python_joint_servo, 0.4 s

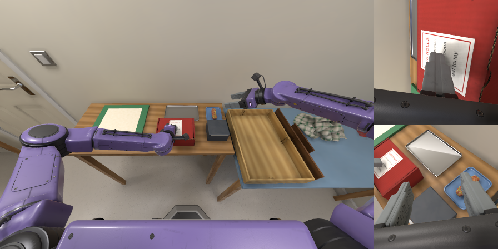R joints 131 58 37 98 -11 -35 125, 608 -221 247, 46 68 -57, 83 -56 0, 70. L joints 87 39 67 118 -6 75 -13, 547 68 100, 80 -16 -57, -56 12 -82, 0. Torso joints 816. Base. Head 0 52. Camera 127 0 665, 62 0 -78, 0 -100 0
right.servo_j([2.284, 1.015, 0.646, 1.709, -0.192, -0.614, 2.177])
right.gripper.move(0.070)
left.servo_j([1.511, 0.676, 1.167, 2.064, -0.108, 1.305, -0.235])
left.gripper.move(0.000)
torso.move(0.816)
base.move(0.000, 0.000, 0.000)
head.move(0.000, 0.901)

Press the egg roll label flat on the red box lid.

right.servo_j([2.286, 1.016, 0.644, 1.711, -0.194, -0.613, 2.178])
left.servo_j([1.504, 0.687, 1.164, 2.106, -0.139, 1.346, -0.239])
